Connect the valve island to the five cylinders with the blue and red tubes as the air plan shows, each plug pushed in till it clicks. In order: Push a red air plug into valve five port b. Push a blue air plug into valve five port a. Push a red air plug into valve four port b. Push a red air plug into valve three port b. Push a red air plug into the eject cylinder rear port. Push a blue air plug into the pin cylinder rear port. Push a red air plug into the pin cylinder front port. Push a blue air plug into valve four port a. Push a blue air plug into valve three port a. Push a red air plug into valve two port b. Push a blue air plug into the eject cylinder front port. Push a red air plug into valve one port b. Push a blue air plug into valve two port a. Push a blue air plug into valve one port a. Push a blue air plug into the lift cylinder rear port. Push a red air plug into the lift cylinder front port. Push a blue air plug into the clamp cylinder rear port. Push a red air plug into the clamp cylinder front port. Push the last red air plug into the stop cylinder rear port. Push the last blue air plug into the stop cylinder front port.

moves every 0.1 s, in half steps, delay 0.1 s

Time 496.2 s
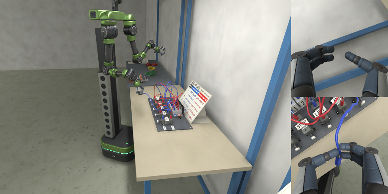C523 R493650617537590479462494408000t500490628i512507631m488508630e403605670 L563582825585516450507591541024t500521630i512480630m488480631e471601786

R558496592488488455500
R549502590488490455500
R531510585489490454500
R520518578489490454500
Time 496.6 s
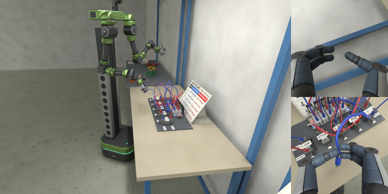C523 R505648633561575475467495406000t500490628i512507631m488508630e391602672 L563582825585516450507591541024t500521630i512480630m488480631e471601786

R509524569489490454500
R507526560489490454500
R512530548488492455500
R522534534486496459500
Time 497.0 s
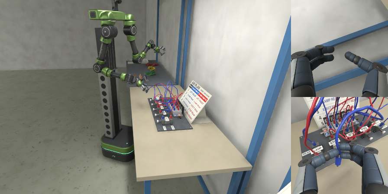C523 R508651646580554475472497404000t500490628i512507631m488508630e380598671 L563582825585516450507591541024t500521630i512480630m488480631e471601786

R531538518486500465500
R541538504484502469500t500512492i500489493m500491494
R546538492484502472500t500508495i500492495m500493496
R549536487483504475500t500506497i500494497m500495497
